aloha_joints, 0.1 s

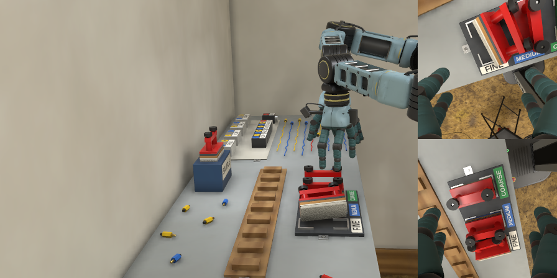R joints 106 12 -96 106 -76 84 108, 356 37 193, 1 0 -100, -96 28 -1, 112, tips 18 -66 131, 19 66 131, -19 66 131, -19 -66 131. L joints 94 73 -85 132 -83 96 -51, 355 247 189, 0 0 -100, -35 -94 0, 94, tips 19 55 131, 19 -55 131, -19 -56 131, -19 56 131. Torso joints 739. Base. Camera 387 1659 596, 19 -95 -24, -98 -18 -6
[1.640, 1.283, -1.483, 2.311, -1.451, 1.674, -0.893, 0.84, 0.019, 0.055, 0.131, 0.019, -0.055, 0.131, -0.019, -0.056, 0.131, -0.019, 0.056, 0.131, 1.849, 0.217, -1.671, 1.844, -1.326, 1.463, 1.884, 1.00, 0.018, -0.066, 0.131, 0.019, 0.066, 0.131, -0.019, 0.066, 0.131, -0.019, -0.066, 0.131, 0.739, 0.000, 0.000, 0.000]

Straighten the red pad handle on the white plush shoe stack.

[1.581, 1.253, -1.525, 2.269, -1.534, 1.610, -0.710, 0.69, 0.019, 0.046, 0.132, 0.019, -0.044, 0.132, -0.019, -0.044, 0.132, -0.019, 0.045, 0.132, 1.849, 0.217, -1.671, 1.844, -1.326, 1.463, 1.885, 1.00, 0.018, -0.066, 0.131, 0.019, 0.066, 0.131, -0.019, 0.066, 0.131, -0.019, -0.066, 0.131, 0.739, 0.000, 0.000, 0.000]
